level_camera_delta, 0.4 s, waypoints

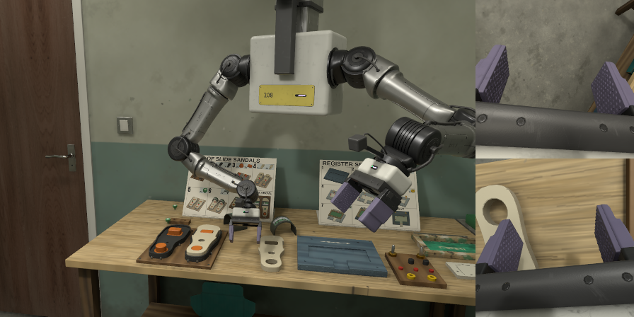R 31 499 1147, -6 78 -62, -100 0 10, 82. L 223 221 640, -62 77 -14, -21 0 98, 94. Base. Camera 576, 0 19 98, 100 -1 0

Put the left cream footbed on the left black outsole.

R581502485499495500500 L500500500
